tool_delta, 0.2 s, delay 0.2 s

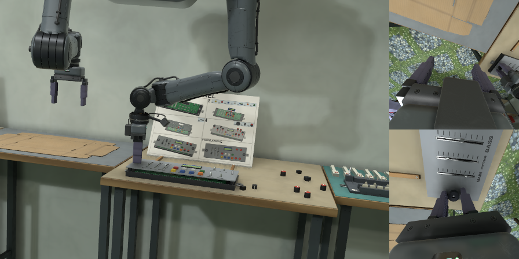R -167 351 1441, 0 100 1, 9 0 -100, 32. L -432 186 1532, 0 100 0, 100 0 -7, 94. Base. Camera 401, 1 16 99, 100 -8 0

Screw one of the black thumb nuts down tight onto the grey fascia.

R500499500500500397500 L500500500 B500500500
